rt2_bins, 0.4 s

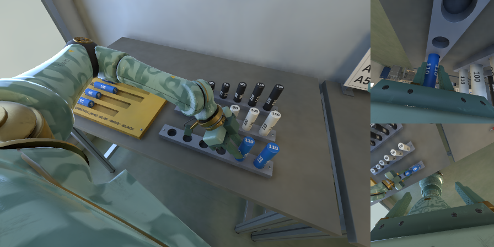R 399 -100 354, 0 0 -100, 0 -100 0, 110. L 417 59 60, 18 -68 -71, 97 26 0, 29. Base. Head 38 52. Camera 146 46 465, 49 38 -79, 61 -79 0

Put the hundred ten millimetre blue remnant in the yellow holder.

0 128 128 128 128 128 128 0 127 139 153 137 131 128 255 128 128 128 128 128
